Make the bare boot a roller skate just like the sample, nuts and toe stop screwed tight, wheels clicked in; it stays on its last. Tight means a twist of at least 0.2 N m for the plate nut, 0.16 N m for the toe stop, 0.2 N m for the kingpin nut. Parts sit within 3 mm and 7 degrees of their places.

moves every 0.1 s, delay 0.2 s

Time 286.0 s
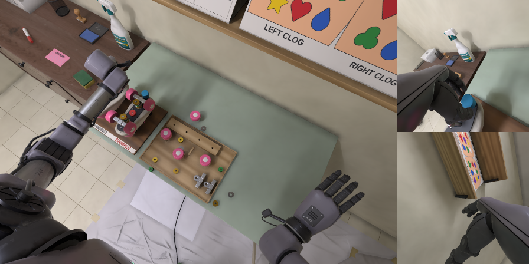C570 R591643259582544536518420557096t515488623i526605624m505606625r484606622l460602603e512647152 L415676381501600501558500419037t515480624i523428626m505429625r488459561l473461556e405635283 E533569

L500502500499451501500
L500503499499451501500
L500503499498451501500
L500501499498463501500
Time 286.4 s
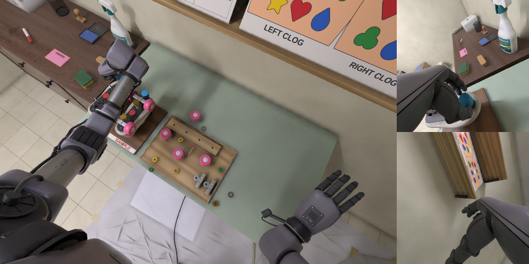C570 R591643259582544536518420557096t515488623i526605624m505606625r484606622l460602603e512647152 L414677381501600501598499480036t515479624i523428626m505428625r489460566l473462559e426632296 E533569

L500499499499481501500
L500501498
hold
hold
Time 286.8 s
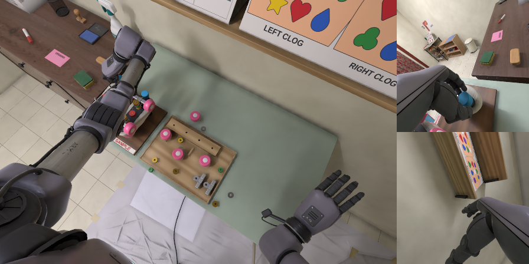C569 R590642260582544537518420557096t515488623i526605624m505606625r484606622l460602603e512646152 L412675381500600501597500523036t515479624i523428626m505428625r489460566l473462559e433623304 E533569

hold
Lt500499500i500504499m500502500
Lt500496500i499507499m500505500
hold
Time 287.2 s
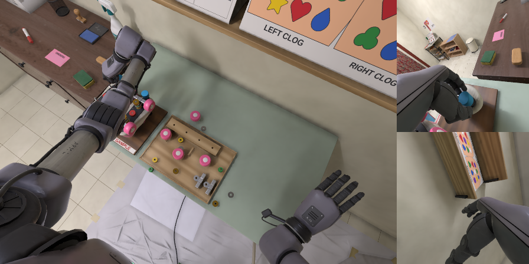C570 R591643259582544536518420557096t515488623i526605624m505606625r484606622l460602603e512647152 L414677381500600500597500522035t515479624i523429626m505429625r489460566l473462559e434624304 E533569

Lt500496500i500504500m500505500
Lt500496500i500504500m500505500
Lt500501500i500499500m500505500
L500500500500504500500t499500500i500501500m500501500
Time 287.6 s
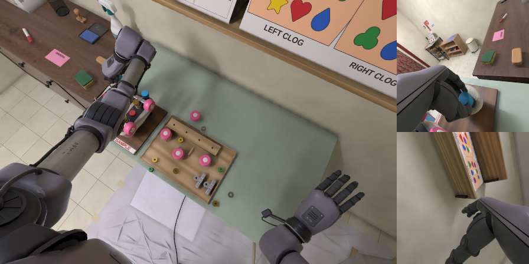C570 R591643259582544536518420557096t515488623i526605624m505606625r484606622l460602603e512647152 L414677381500600500597500522026t515475624i522434625m505435625r489460566l473462559e434624305 E533569

L500500501500521499500t500493498i500503499m500502498l500500499
L500500502500539499500t501487497i499506498m500505497r500500497l500500497
L500500501501547500500t501490498i500506499m500505498
L501500501501548500500t501490498i499507498m500506498r500500497
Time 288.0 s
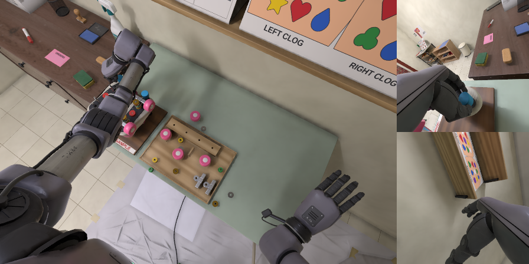C569 R590642260582544537518420557096t515488623i526605624m505606625r484606622l460602603e512646152 L412676381501600500600499492024t515474624i522434625m505435625r489460565l473462558e426629297 E533569

L501500500501548500500t501488497r500500497l500500498
L501499500501549500500t501486497i499508498m500507498l500500498
L500499500500549499500t501484496i499508498m500507497r500500497l500500498
L500499501500549499500r500499497l500499498
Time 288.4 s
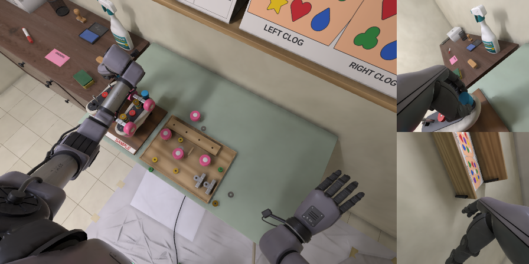C570 R591643258582544536518420557096t515488623i526605624m505606625r484606622l460602603e512647152 L414677381500600500568500426023t515474624i522435625m505436625r489460561l473462555e408636284 E533569

L500499501501549499500l500499498
L501499501501548499500r500499497l500499498
L500499501500546499500
L499499501500543498500
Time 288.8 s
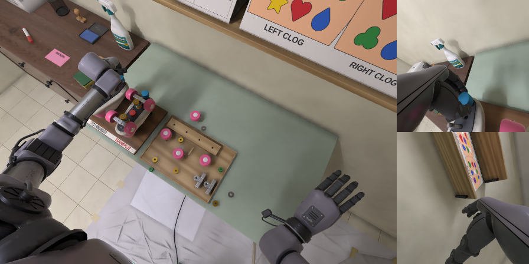C570 R591643259582544536518420557096t515488623i526605624m505606625r484606622l460602603e512647152 L415677381499600500499500400023t515474624i522435625m505436625r488458558l473461553e386626279 E533569

L498499501500539498500r500499499l500499499
L498499501500533499500
L499499501500520499500
hold
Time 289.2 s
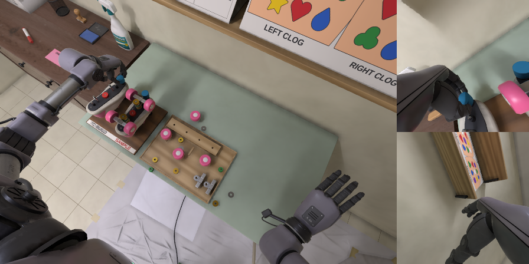C570 R591643259582544536518420557096t515488623i526605624m505606625r484606622l460602603e512647152 L415678380500600500443500418023t515474624i522435625m505437625r488458556l472461552e380616284 E533569

hold
hold
L500499501500499500500t501488497i500506498m500505498
L500499500500496500500t500496499i500502499m500502499
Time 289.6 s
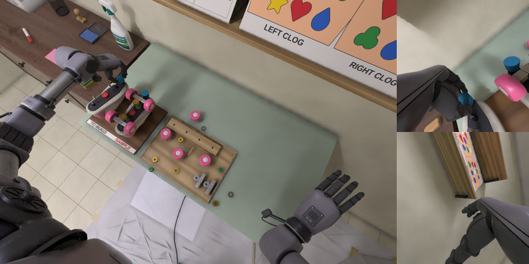C570 R591643259582544536518420557096t515488623i526605624m505606625r484606622l460602603e512647152 L415677380500600500438500421023t515474624i522435625m505437625r488457556l472460552e380615285 E533569

L500499500500484500500t500501500i500499500m500499500
L500498500500471500500
L500498500500463500500t501500500i500499500m500499500
L500498501500458500500t501501500i500499500
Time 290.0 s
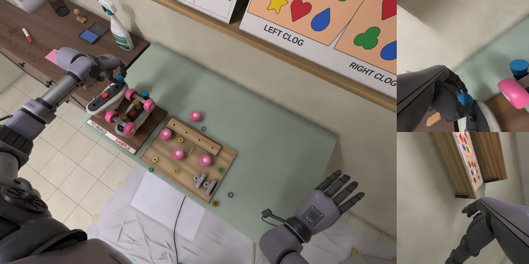C570 R591643259582544536518420557096t515488623i526605624m505606625r484606622l460602603e512647152 L415677380500600500458500409026t514476624i522434625m505435625r488457556l472460552e379617282 E533569

L500498501500453500500t500503500i500497500m500498500
L500499501500452501500t500504500i500496500m500497500
L499500501500450501500m500497500
L499500500500451501500t500501500i500497500m500496500r500502505l500501504
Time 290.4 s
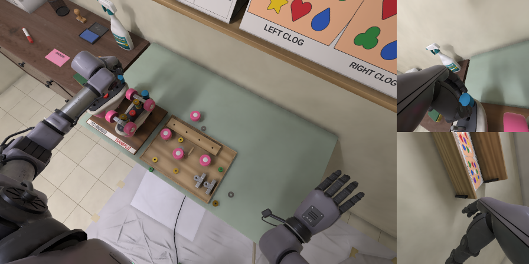C570 R591643259582544536518420557096t515488623i526605624m505606625r484606622l460602603e512647152 L414676381501600500524500403031t515478624i522431625m505432625r488457556l472460552e391629280 E533569

L499500500499452501500t500499500r500501505l501502505
L500501500499451501500r500501505l501502505
L500502500499450501500r500501505l500501504
L500503500499451501500r500501505
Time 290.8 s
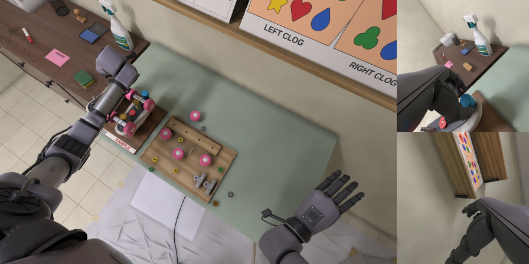C570 R591643259582544536518420557096t515488623i526605624m505606625r484606622l460602603e512647152 L414676381502600501583499445036t515479624i523428625m505429625r488459561l473462556e413635287 E533569

L500503499498452501500
L500502499498455501500l500500501
L501501499499471501500
hold
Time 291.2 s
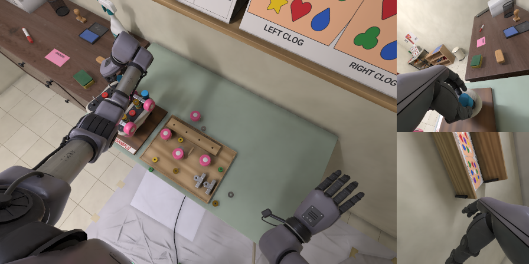C570 R591643259582544536518420557096t515488623i526605624m505606625r484606622l460602603e512647152 L414677381501600501599499513035t515478624i523428625m505428625r489460565l473463559e431627302 E533569

hold
hold
hold
hold
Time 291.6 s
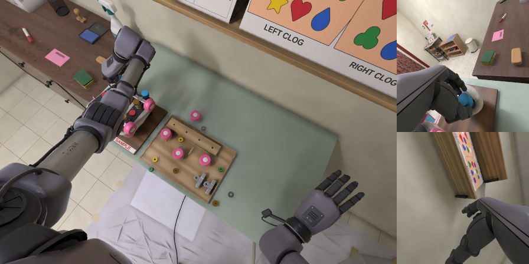C570 R591643259582544536518420557096t515488623i526605624m505606625r484606622l460602603e512647152 L414677381500600500598500522035t515478624i523428625m505428625r489460566l473463559e434624304 E533569

Lt500497500i500503500m500503500
Lt500495500i500504500m500505500
Li500504500
Lt500501500i500505500m500505500
Li500504500m500505500
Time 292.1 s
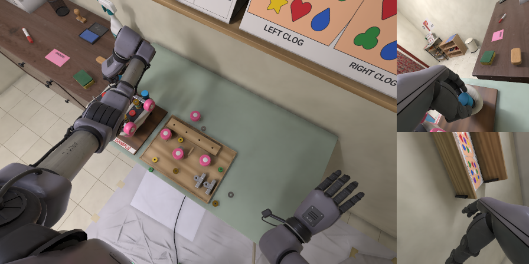C570 R591643259582544536518420557096t515488623i526605624m505606625r484606622l460602603e512647152 L414677381500600500598500521028t515475624i522432625m505433625r489460566l473463559e434624304 E533569

Li500505500m500505500
Li500505500m500499500
L500500500i500505500m500499500
L500500500500511500500t500498500i500501500m500502500
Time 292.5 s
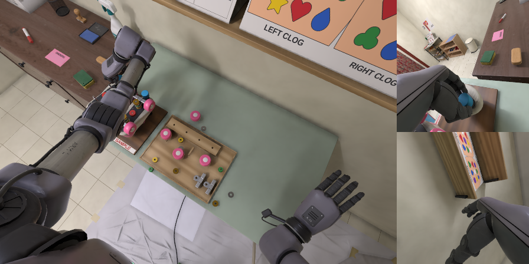C570 R591643259582544536518420557096t515488623i526605624m505606625r484606622l460602603e512647152 L414677381500600500598500521027t515478624i522437625m505436626r489460566l473463559e434624304 E533569

L500500501500530500500t501491499i500502499m500505499r500500499l500500499
L500501500500544500500t501489498i500503498m500506498r500500497l500500497
L500501499500548500500t500488497i500504498m500506497
L499500499501549500500t499487497i500505498m500507497r500500497
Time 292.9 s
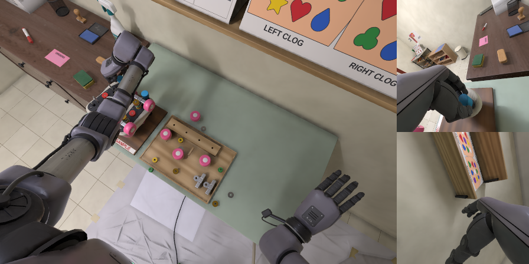C569 R590642260582544537518420557096t515488623i526605624m505606625r484606622l460602603e512646152 L412676381500600500599500483024t516476624i522438625m505437626r489460564l473463558e424631295 E533569

L499499500501550500500t499486497i500506499m500508497r500500497l500500498
L500499500500549499500t499485496i499507498l500500498
L500499500500549499500t499484496m500509496r500500497l500500498
L500499500501549499500r500499497l500499498
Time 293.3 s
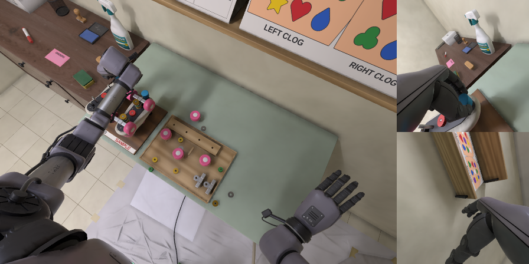C570 R591643259582544536518420557096t515488623i526605624m505606625r484606622l460602603e512647152 L414678381500600499560499420023t516475624i522439625m505437625r489460561l473463555e404635283 E533569

L500499500501550499500l500499498
L499498500501548499500
L499498500500546499500r500499498l500499498
L499498500500542499500
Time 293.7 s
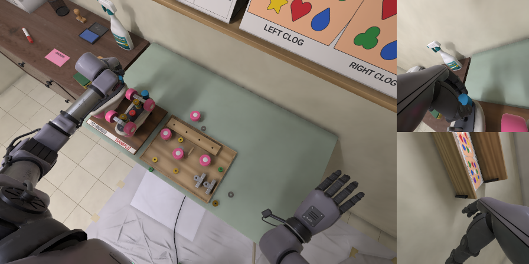C570 R591643259582544536518420557096t515488623i526605624m505606625r484606622l460602603e512647152 L414678381499600500491500400022t515475624i522439625m505437625r488459558l473462553e384624279 E533569

L499498501500538499500
L498498501501528499500
L499498501r500499500l500499499
L500498501500503499500
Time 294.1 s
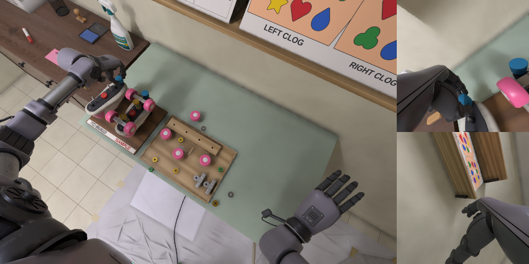C570 R591643259582544536518420557096t515488623i526605624m505606625r484606622l460602603e512647152 L414678380499600500440500420022t515475624i522439625m505437625r488458556l472461551e379615284 E533569

hold
hold
hold
L499499501500499500500t500492498i500503499m500505498
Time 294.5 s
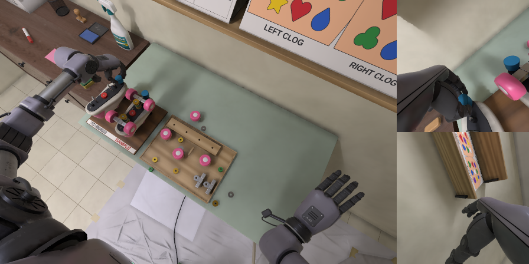C570 R591643259582544536518420557096t515488623i526605624m505606625r484606622l460602603e512647152 L414678380500600500438500421022t515475624i522439625m505437625r488457556l472460550e379615285 E533569

L498499501500496500500t501500500i500501500m500501500
L498499500500484500500t500501500i500499500m500499500
L498499500500471500500
L498499499499463500500t500501500i500499500m500499500
L499498500500459500500i500499500m500500499
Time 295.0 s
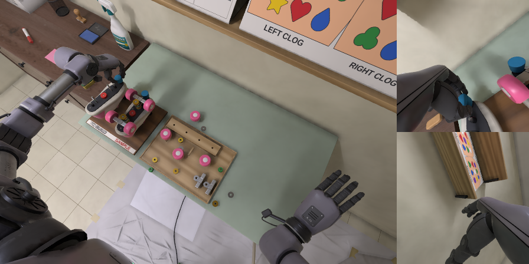C570 R591643259582544536518420557096t515488623i526605624m505606625r484606622l460602603e512647152 L413677381500600500453500412026t515477624i522438625m505435626r488457556l472460550e379617282 E533569

L499498500500454501500t500505500i501495500m500497499
L500500500500451501500t500503500i501492500m500495498r500502504l500501504
L500501500500450501500t500501500i501492500m500495499r500503506l501503505
L500501500500450501500t500499500r500503507l501502506
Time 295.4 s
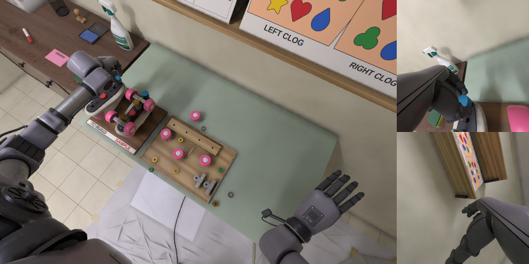C570 R591643259582544536518420557096t515488623i526605624m505606625r484606622l460602603e512647152 L413676381501600500516500401032t515479624i522435625m505430626r488457556l472460550e390628279 E533569

L499500500500449501500m500500501r500501506l500501505
L500500500499451501500t500499500l500500504
L500502500499451501500
L500503500499451501500r500500501
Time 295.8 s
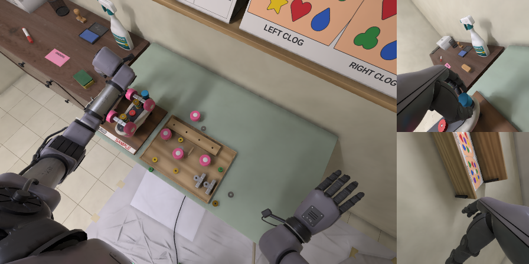C570 R591643259582544536518420557096t515488623i526605624m505606625r484606622l460602603e512647152 L412676381501600501579500439037t515479624i523428625m505427625r489460564l473463558e413635288 E533569

L500504499499450501500
L501503499499454501500
L501501498499471501500
hold
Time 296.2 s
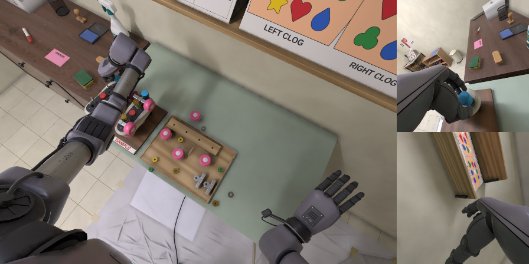C570 R591643259582544536518420557096t515488623i526605624m505606625r484606622l460602603e512647152 L412677381501600501600499508036t515479624i523428625m505428626r489460566l473463559e431626303 E533569

L500501498499498500500
hold
hold
hold
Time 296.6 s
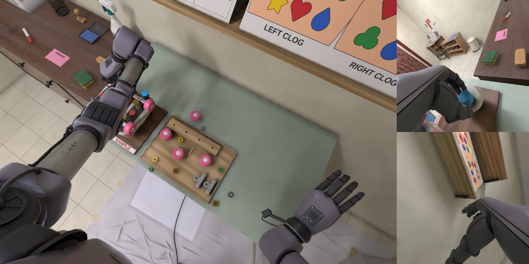C570 R591643258582544536518420557096t515488623i526605624m505606625r484606622l460602603e512647152 L412677380500600500597500526036t515479624i523428625m505428626r489460566l473463559e433623305 E533569

hold
Lt500497500i500502500m500504499
Lt500495500i500504500m500506499
Li500501500m500505500
Lt500496500i500498500m500499500
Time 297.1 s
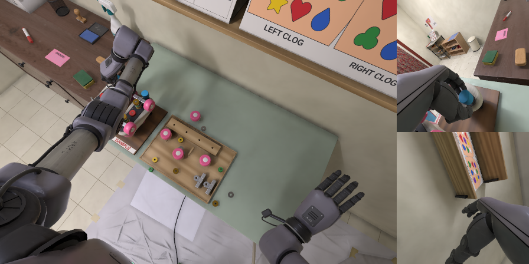C570 R591643259582544536518420557096t515488623i526605624m505606625r484606622l460602603e512647152 L412677381500600500597500525033t515477624i523428625m505430625r489460566l473463559e433623305 E533569

Lt500496500i500498500m500499500
Lt500496500m500499500
Lt500496500
Lt500496500
Lt500499499i500501500m500502499
Lt501494498i500503500m500504499r500500499l500500499
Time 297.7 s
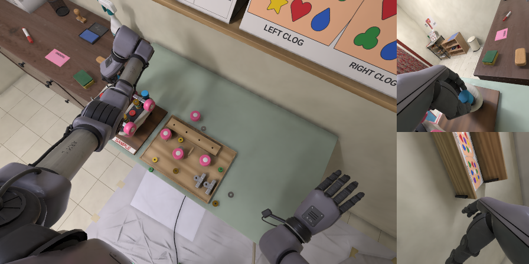C570 R591643259582544536518420557096t515488623i526605624m505606625r484606622l460602603e512647152 L412677381500600500597500525026t515470624i523428625m505431625r489460566l473463559e434623305 E533569

Lr500500497l500500497
Lt501493498i500503499m500504499
L500500501500511500500t501492498i500504499m500504499r500500497
L500500501501531500500t501490497i500504499m500505498r500500497l500500498
L500500500501545500500i500505499l500500498
L500500500500549500500t500490497m500505498r500500497l500500498
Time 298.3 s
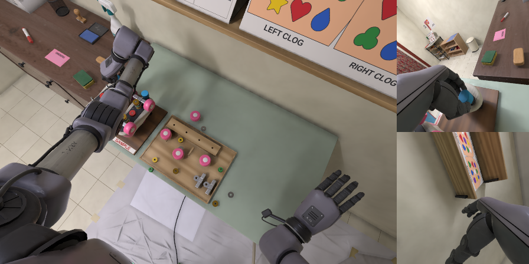C570 R591643259582544536518420557096t515488623i526605624m505606625r484606622l460602603e512647152 L412678381500600500599500512024t516469624i523428625m505432625r489460562l473463556e429629300 E533569

L501500501500550500500t500488497i500507499m500506498r500499497l500499498
L501499501501549500500t500487496m500507498l500499498
L501499501501549499500t500486496i499508499r500499498l500499498
L501499501500549499500r500499498l500499498
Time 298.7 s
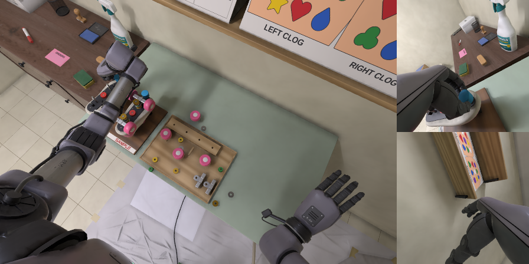C570 R591643259582544536518420557096t515488623i526605624m505606625r484606622l460602603e512647152 L412678381499600500581500442023t515468624i523429625m505432625r488459559l473462554e410636285 E533569

L502499500500549499500t501486496
L502499500500549499500
L501499501500548498500r500499499l500499499
L500499501500545498500
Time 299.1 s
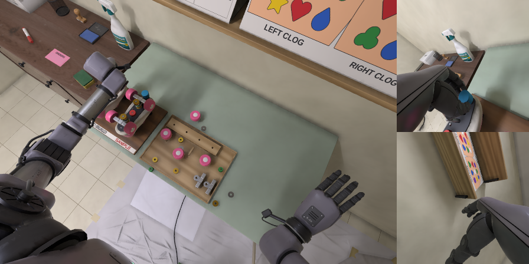C570 R591643259582544536518420557096t515488623i526605624m505606625r484606622l460602603e512647152 L413678380499600499520500402023t514469624i523430625m505432625r488458556l472461551e388627279 E533569

L500498501501542498500
L500498501500538499500
L500498501500527499500
L500499501500512498500
